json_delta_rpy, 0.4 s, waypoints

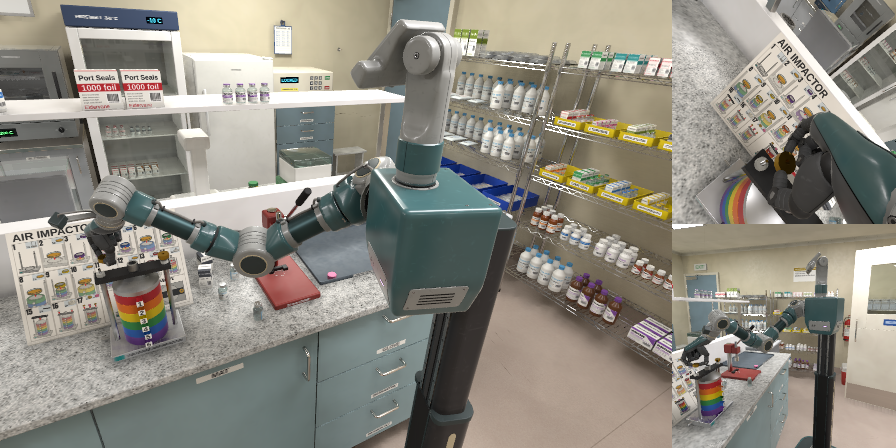R 699 -282 259, -1 1 -100, 64 -77 -1, 13, tips 17 27 106, 18 65 108, 6 44 66, -10 41 60, -21 40 54. Base. Camera 302 597 789, -17 -88 -45, -99 16 5

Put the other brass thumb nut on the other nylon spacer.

{"arm": {"position": {"x": 7.0, "y": 7.5, "z": -1.6}, "grip": 0.10, "thumb": {"thumb_x": -0.1, "thumb_y": 1.2, "thumb_z": -1.0}, "index": {"index_x": 0.9, "index_y": -3.8, "index_z": -1.7}, "middle": {"middle_x": 0.0, "middle_y": 0.0, "middle_z": 0.5}, "ring": {"ring_x": -0.1, "ring_y": 0.1, "ring_z": -0.2}, "little": {"little_x": 0.4, "little_y": 0.0, "little_z": -0.1}}}
